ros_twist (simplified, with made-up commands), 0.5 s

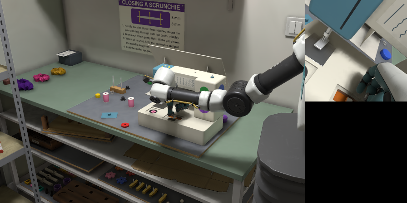R 521 -432 891, 0 3 -100, -28 -96 -3, 11, tips 18 28 106, 17 66 108, 6 43 74, -10 40 66, -22 39 59. Base. Camera 120 832 1570, 34 -84 -42, -93 -36 -2

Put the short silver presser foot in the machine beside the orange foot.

twist: {linear: {x: 0.021, y: 0.077, z: 0.114}, angular: {x: 0.07, y: -0.09, z: 0.45}}
gripper: {position: 0.014}
thumb: {thumb_x: 0.000, thumb_y: 0.000, thumb_z: 0.000}
index: {index_x: 0.000, index_y: 0.000, index_z: 0.000}
middle: {middle_x: 0.000, middle_y: 0.000, middle_z: 0.000}
ring: {ring_x: 0.000, ring_y: 0.000, ring_z: 0.000}
little: {little_x: 0.000, little_y: 0.000, little_z: 0.000}
cmd_vel: {linear: {x: 0.000, y: 0.000}, angular: {z: 0.000}}
